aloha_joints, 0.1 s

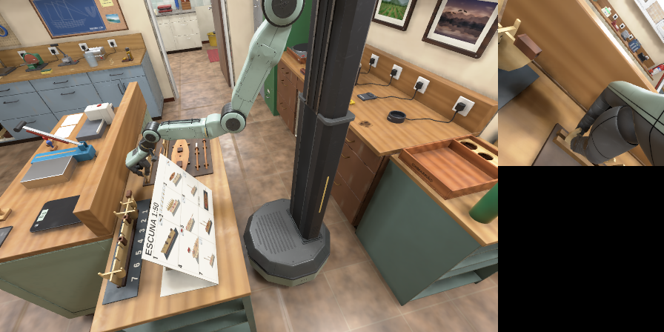R joints 14 21 69 -2 -52 -13, 704 -157 60, -1 -17 -98, 100 -7 0, 0, tips 20 47 148, 22 66 150, 8 53 86, -13 48 77. Torso joints 782. Base. Camera 373 736 796, -15 -72 -68, -96 27 -7
[0.249, 0.358, 1.206, -0.037, -0.899, -0.224, 0.00, 0.020, 0.047, 0.148, 0.022, 0.066, 0.150, 0.008, 0.053, 0.086, -0.013, 0.048, 0.077, 0.782, 0.000, 0.000, 0.000]

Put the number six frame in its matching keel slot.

[0.249, 0.356, 1.230, -0.036, -0.921, -0.226, 0.00, 0.021, 0.062, 0.143, 0.025, 0.050, 0.144, 0.008, 0.053, 0.082, -0.013, 0.048, 0.074, 0.782, 0.000, 0.000, 0.000]
